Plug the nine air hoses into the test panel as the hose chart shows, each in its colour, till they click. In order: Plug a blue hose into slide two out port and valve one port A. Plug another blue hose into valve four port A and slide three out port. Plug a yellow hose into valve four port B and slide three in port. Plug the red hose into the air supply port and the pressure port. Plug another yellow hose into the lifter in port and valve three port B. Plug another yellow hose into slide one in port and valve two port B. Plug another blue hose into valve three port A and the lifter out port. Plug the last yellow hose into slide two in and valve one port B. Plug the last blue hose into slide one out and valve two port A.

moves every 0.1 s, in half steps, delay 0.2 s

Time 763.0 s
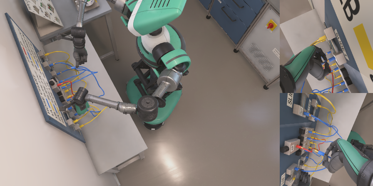C568 R405782396499552415478583551000t518537606i519552609m507545563r490543555l478542551e424738506 L403791344439565545468428562008t518469607i518437608m506455572r490460564l479461558e507735322

R472590475501498493500 L524464479
R465570467500498496500 L530438479t500499499
R457556459 L535420486t500502500i500498500
R456540456 L539404490
R460530456 L547402489e543468495
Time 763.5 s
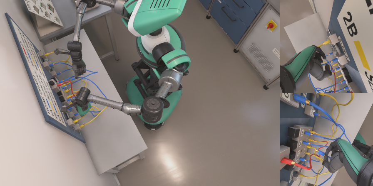C568 R396804387504553415481584552000t518537606i519552608m507545563r490543555l478542551e419745497 L409778340439565545468428562012t518472606i517434608m506457574r490460566l479461559e513732320

R468522455 L566432477504496505500e570484482
R476518453 L587476464506492508500
R494518455 L598524453509490511500
R508514456 L595548452510490513500
R514516462500500500500 L588560455510490513500
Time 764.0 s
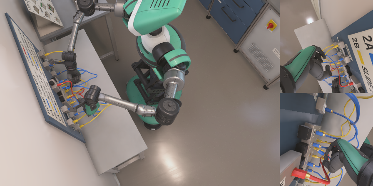C568 R391809377504553415482583552000t518537606i519552608m507545563r490543555l478542551e417749484 L426768334433560543470425558013t518473606i517433608m506457574r490460566l479461559e533731314

R517516467 L577558462507490512500
R512512478 L561546469506492508500
L543532478504496505500
L523516488
hold
